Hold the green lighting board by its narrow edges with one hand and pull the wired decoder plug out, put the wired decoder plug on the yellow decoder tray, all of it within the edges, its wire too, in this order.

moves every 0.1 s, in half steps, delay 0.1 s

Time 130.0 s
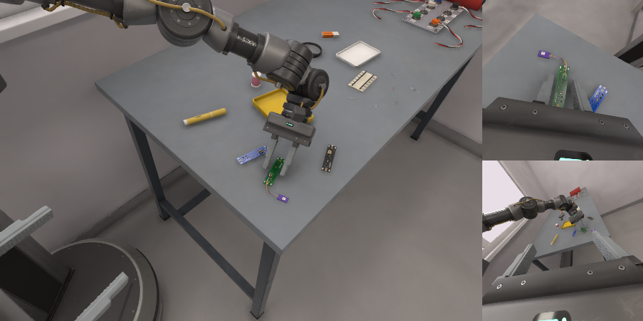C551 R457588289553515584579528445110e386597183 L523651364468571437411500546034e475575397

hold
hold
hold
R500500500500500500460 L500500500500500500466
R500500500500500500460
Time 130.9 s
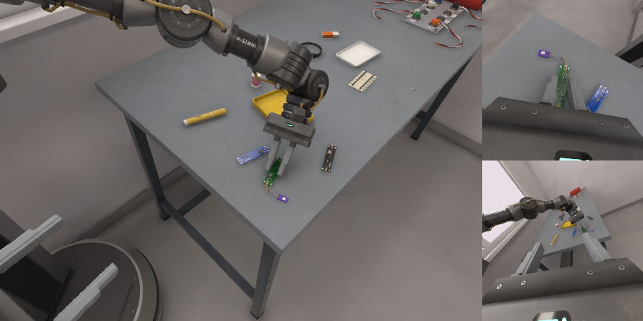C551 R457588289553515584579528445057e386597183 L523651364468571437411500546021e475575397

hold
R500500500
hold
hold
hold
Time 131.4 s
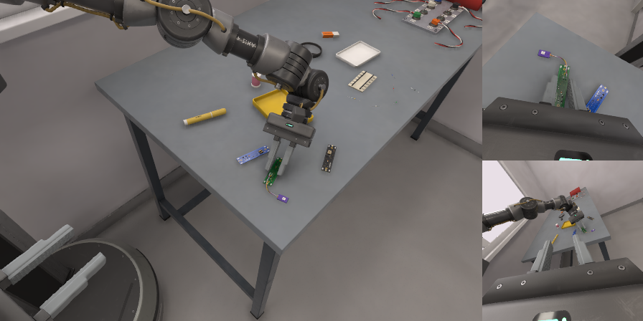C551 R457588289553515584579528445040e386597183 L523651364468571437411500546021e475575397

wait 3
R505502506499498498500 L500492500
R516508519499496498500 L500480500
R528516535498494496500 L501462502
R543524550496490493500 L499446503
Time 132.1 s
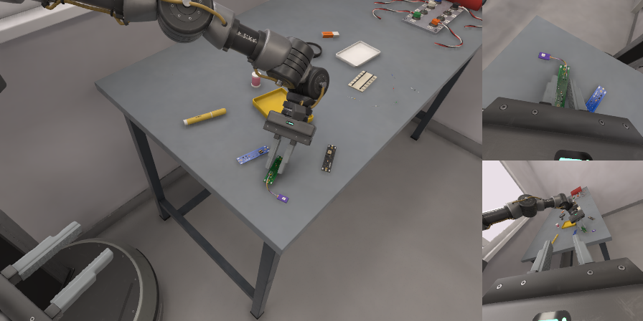C551 R460590293551515585581526447040e390600186 L523647363468571437411500545021e476569400

R553530563496486493500 L496430502
R562534572496484491500 L496412500
R567538576496484491500 L491404500501498502500
R567538576496484491500 L487408502501496502500
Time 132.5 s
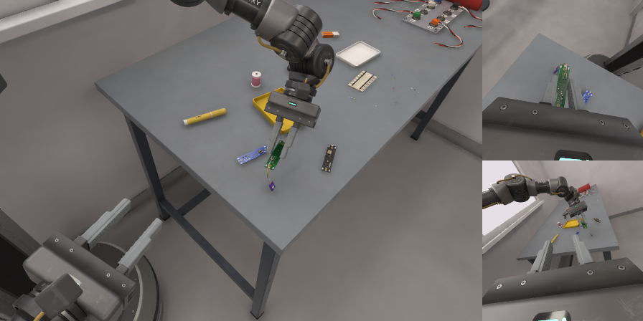C551 R473597308542514590588520456040e406609201 L522631363468571437411500545021e477552410

R567538576493484490500 L480424501500488500500
R567538576493486490500 L472442503498480501500
R565538577496486491500 L464458504498474501500e460492604
R567538576496484491500 L462472505498470501500
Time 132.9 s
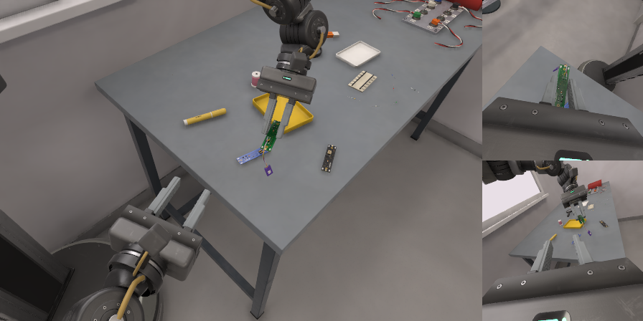C551 R489606326530515594594511468040e421611217 L516617364479571433405500530021e471544428

R566538575495484489500 L466482503500472500500
R568538574495486489500 L476488501500478500500
R563536569494488492500 L486492498498488501500
R559532560494488492500
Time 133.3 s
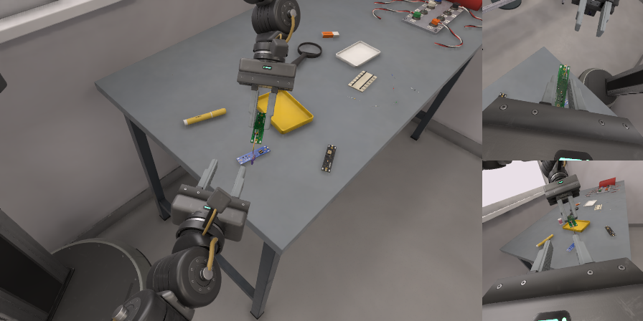C551 R502614342521516596598504478040e436606234 L511615364488571430401500517021e464546442

R548528548496490493500
R536520536497492495500
R520512522
R508504507
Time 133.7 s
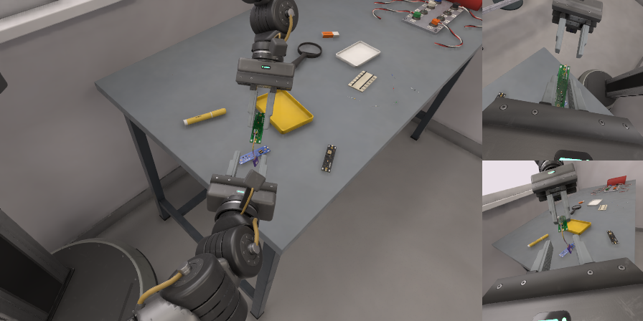C551 R509618349516517597599500484040e444600245 L511615364488570430401500517021e464546442

hold
hold
R500500500
hold
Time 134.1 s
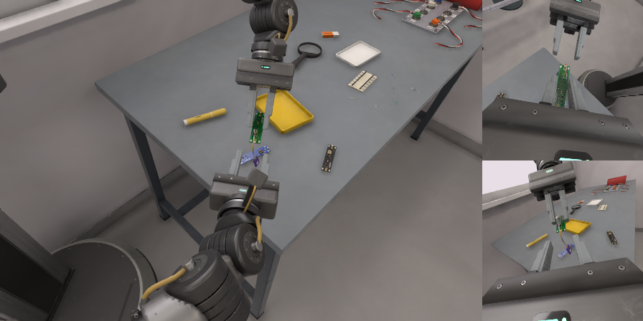C551 R509617348517517597599500483040e444600246 L511615364488570430401500517021e464546442

hold
hold
hold
L500500500
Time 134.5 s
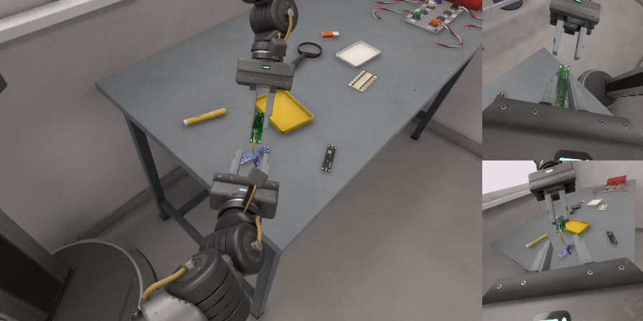C551 R509617348517517597599500483040e444600246 L511615364488570430401500517021e464546442

hold
R500500500500500500494
R500500509
R503502523
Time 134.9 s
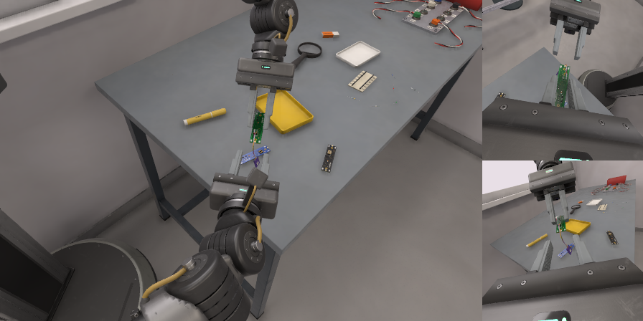C551 R509618350517517597599500483034e445600246 L511615364488570430401500517021e464546442

R505504538
R507504546
R507502546
R507500537
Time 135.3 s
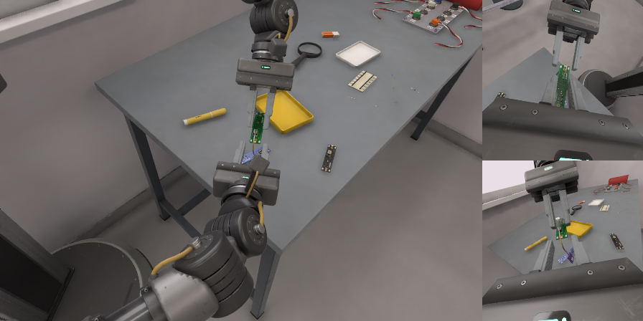C551 R510618358516517597599500483034e447598254 L511615364488570430401500517021e464546442

R507500528
R504500522
R503500514
hold
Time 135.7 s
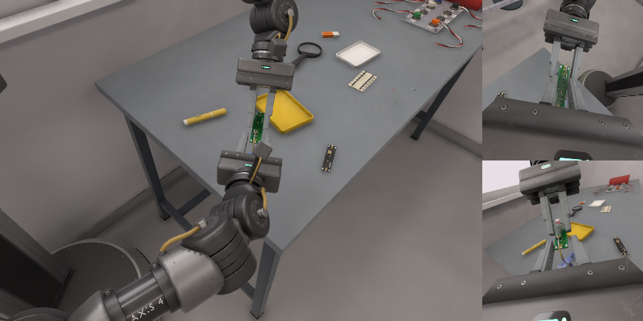C551 R511618363516517597599500483034e448597259 L511615364488570430401500517021e464546442

hold
R499500498
hold
hold
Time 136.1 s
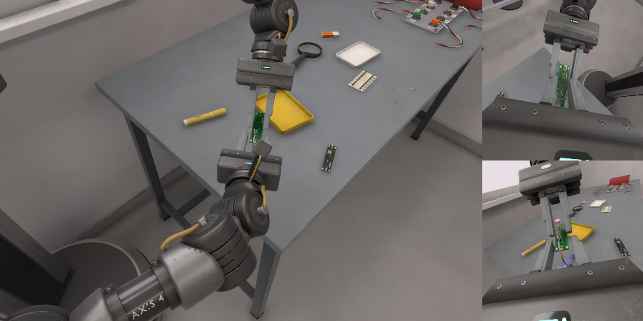C551 R511618363517517597599500483034e448597259 L511615364488570430401500517021e464546442

R500500500500500500466
hold
hold
hold
hold
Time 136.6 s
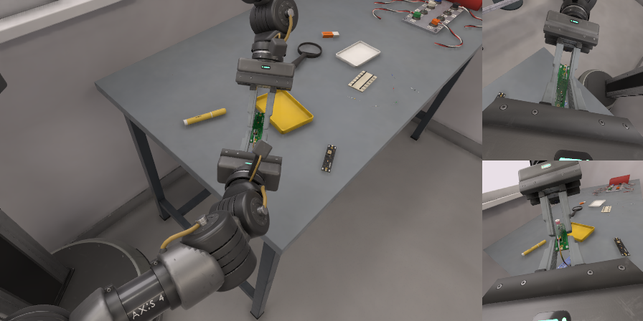C551 R511618363517517597599500483021e448597259 L511615364488570430401500517021e464546442

hold
L500500500500500500510
L500500500500500500509
hold
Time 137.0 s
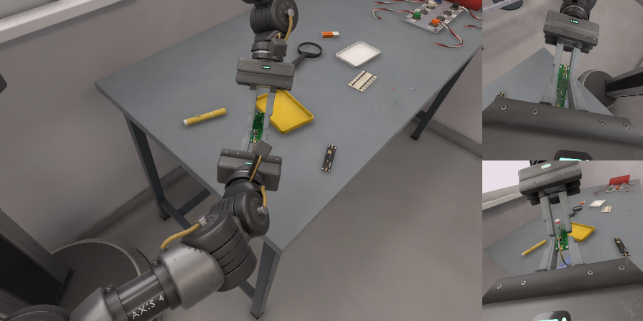C551 R511618363517517597599500483021e448597259 L511615364488570430401500517030e464546442

hold
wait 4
L498496496
L496490491
L494488487
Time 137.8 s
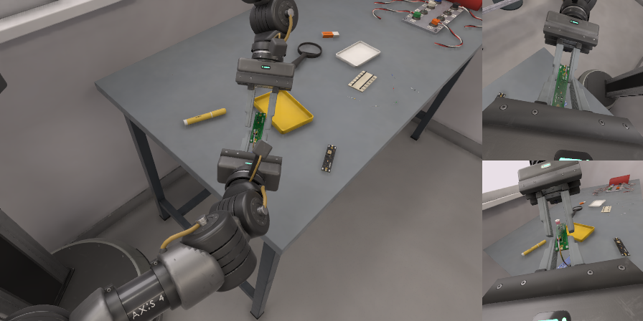C551 R511618363517517597599500483021e448597259 L511614363488570430401500517030e464546442

L494494483
L494500483
L496502488
hold
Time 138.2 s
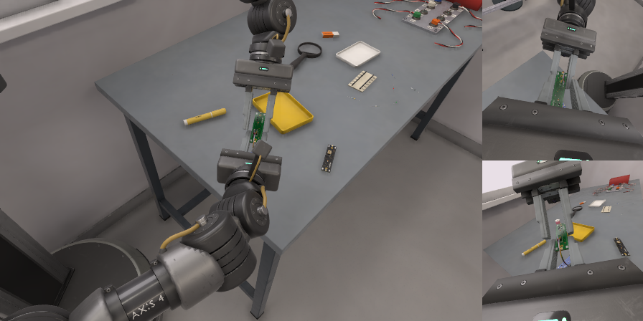C551 R511618363517517597599500483021e448597259 L510613360488570430401500517030e464546441

L500500500
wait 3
L500502500499500498500
hold
hold
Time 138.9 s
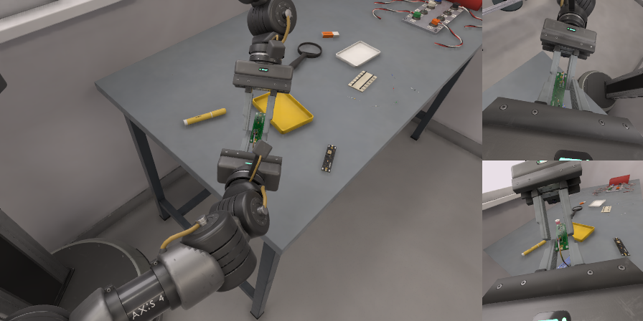C551 R511618363517517597599500483021e448597259 L510614360488570430401501517030e464547442

hold
hold
hold
L499500498500500500470
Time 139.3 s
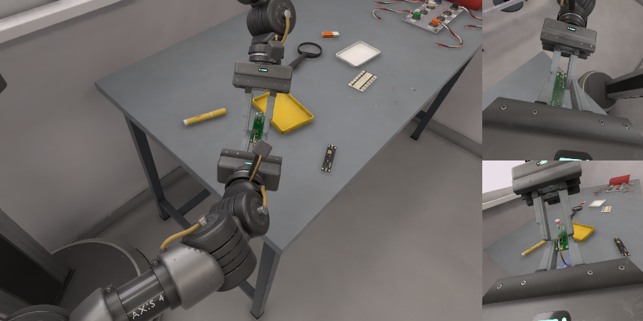C551 R511618363517517597599500483021e448597259 L510614360488570430401501517030e464547442

hold
hold
hold
hold
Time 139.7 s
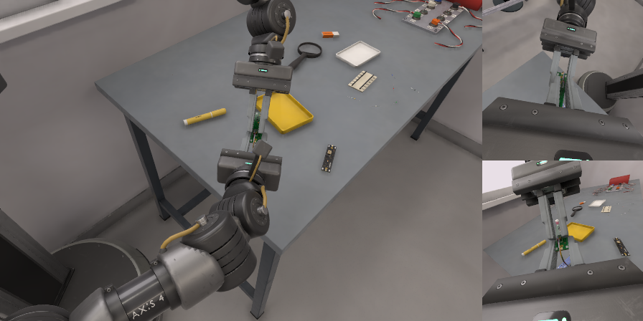C551 R511618363517517597599500483021e448597259 L510614360488570430401501517007e464547442

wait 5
L500498500
L500496500
L498494501
L498492501
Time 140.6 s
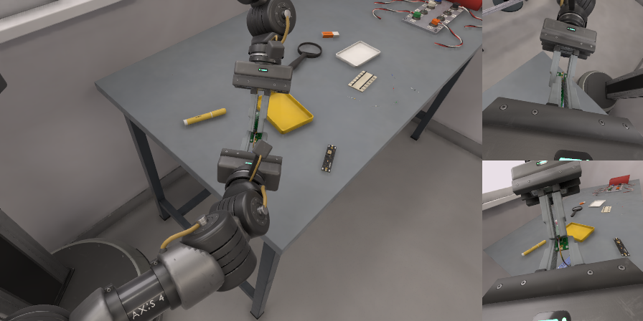C551 R511618363517517597599500483021e448597259 L510613360488570430401501517007e464546442

L500488500
L500484500
L500482500
L500480500
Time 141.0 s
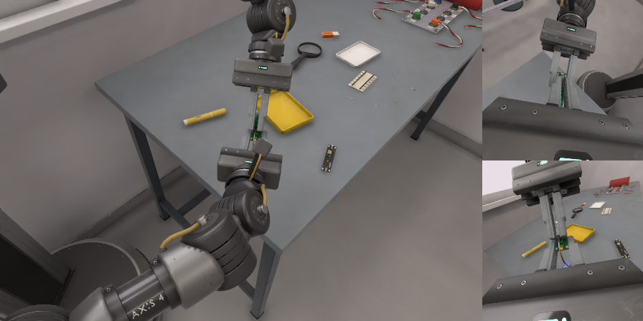C551 R511617363516516597599500483021e448597259 L510612361489571430401501517007e464545442

L500476500
L500470500
L500472500
L497492504
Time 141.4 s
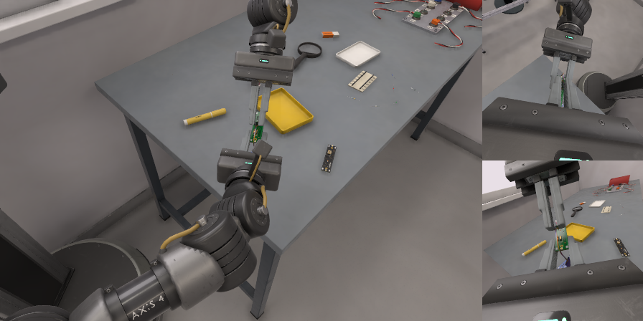C551 R511618363517517597599500483021e448597259 L510607360489570430401501517007e463543442

hold
hold
hold
hold
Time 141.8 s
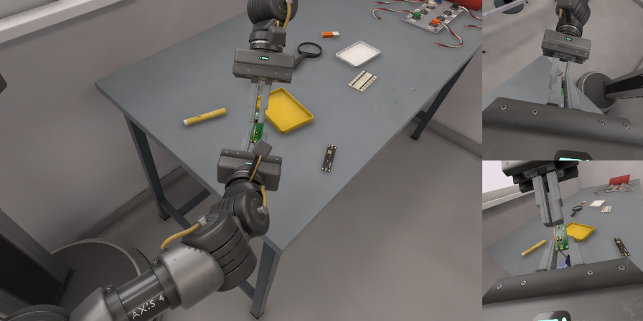C551 R511618363517517597599500483021e448597259 L510607361488570430401501517007e463543442

hold
L494490487
L489480477497498499500
L489466477
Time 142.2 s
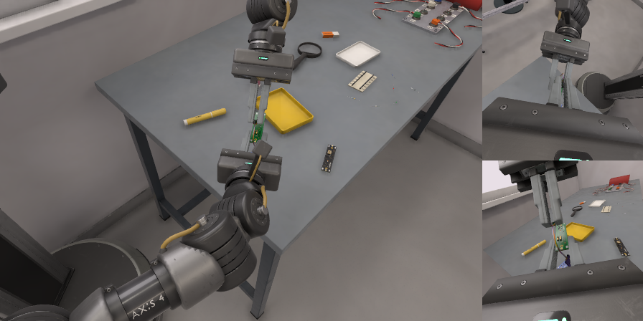C551 R511618363517517597599500483021e448597259 L509606358489570429401501517007e463543443

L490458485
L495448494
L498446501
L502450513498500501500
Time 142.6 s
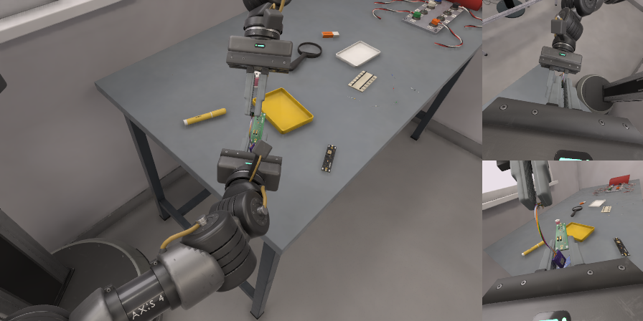C551 R511618363517517597599500483021e448597259 L508594357489569429401501516007e462539443

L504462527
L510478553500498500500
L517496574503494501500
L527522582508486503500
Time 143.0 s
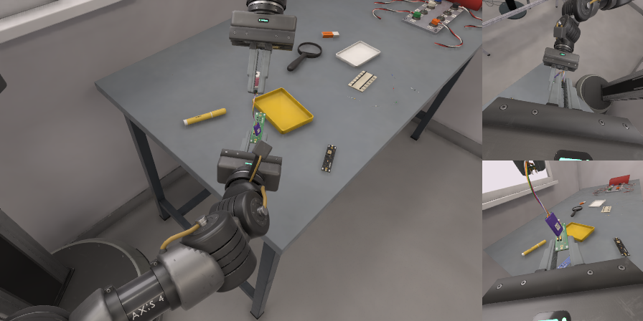C551 R511618363517517597599500483021e448597259 L511591369492570429401501513007e459535448

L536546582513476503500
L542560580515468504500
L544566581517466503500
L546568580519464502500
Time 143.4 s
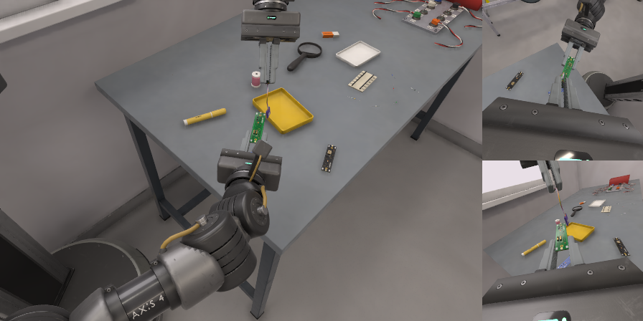C551 R511618363517517597599500483021e448597259 L520604386505577436400498490007e456538451

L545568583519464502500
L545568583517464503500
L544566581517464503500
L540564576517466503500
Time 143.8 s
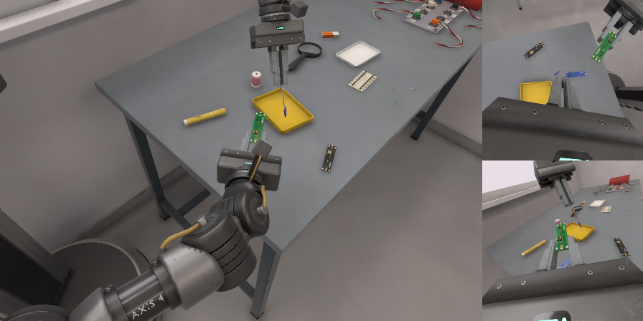C551 R511618363517517597599500483021e448597259 L529618404517584449406498465006e456543452

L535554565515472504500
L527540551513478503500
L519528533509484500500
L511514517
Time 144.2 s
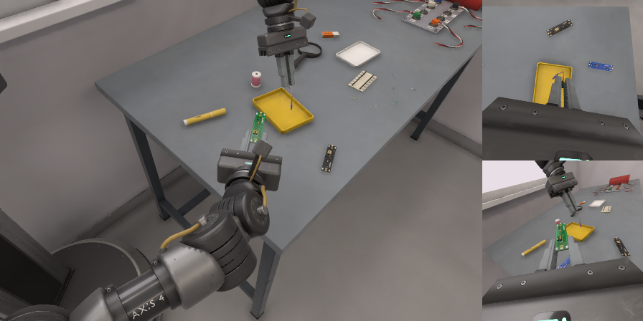C551 R511618363517517597599500483021e448597259 L534626413522588458412499452006e458547450

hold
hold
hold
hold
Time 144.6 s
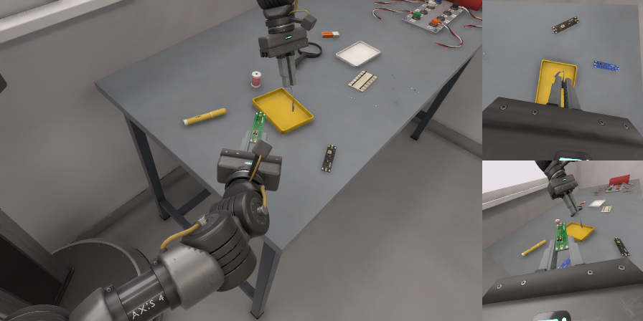C551 R511618363517517597599500483021e448597259 L534626414523588459413500451006e458547450

hold
hold
L497500499500498500500
hold
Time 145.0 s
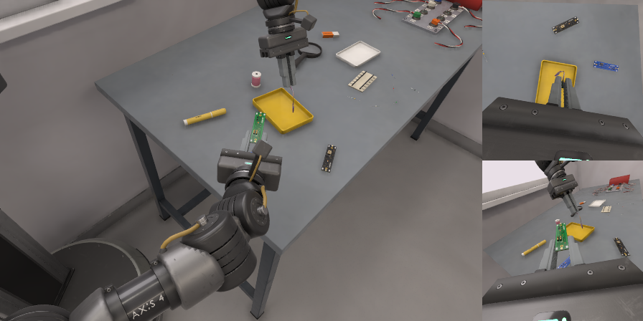C551 R511618363517517597599500483021e448597259 L534626414523588459413500451006e458547450

L500500500
hold
hold
hold
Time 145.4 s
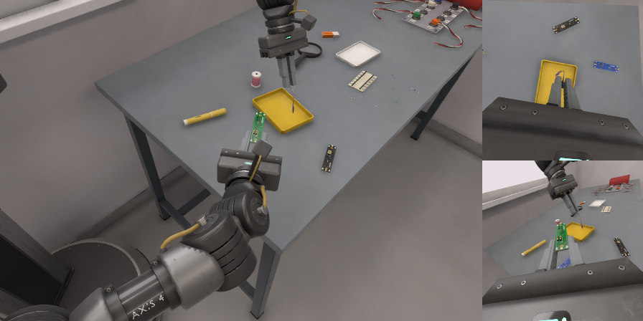C551 R511618363517517597599500483021e448597259 L534626414523588459413500451006e458547450

L500514500
L500532500
L498546505
L495550513
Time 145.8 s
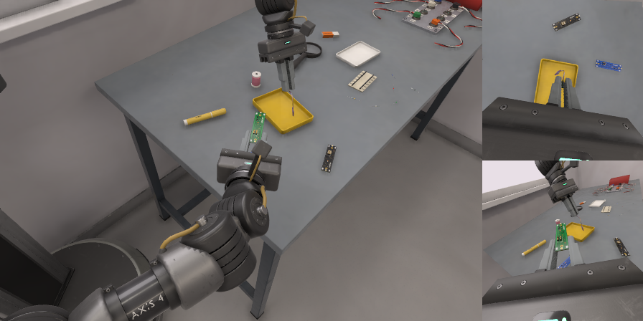C551 R511618363517517597599500483021e448597259 L534633414523588459413500451006e458550449

L488548521
L485542528
L482540531
L481538529
